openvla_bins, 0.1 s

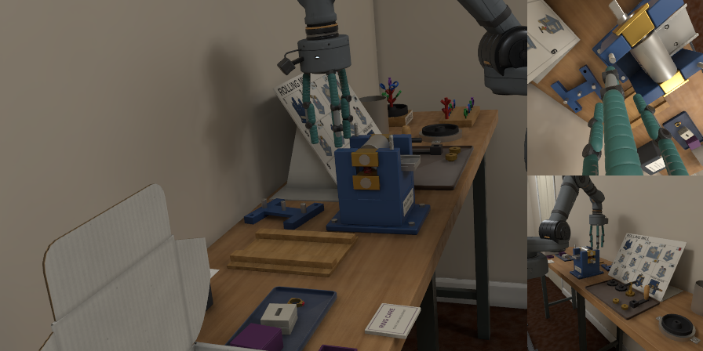R 141 -79 1392, 13 95 28, 93 -2 -38, 63. Base. Camera 511, -12 -95 -28

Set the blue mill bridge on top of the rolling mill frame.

122 126 130 128 128 129 48 128 128 128
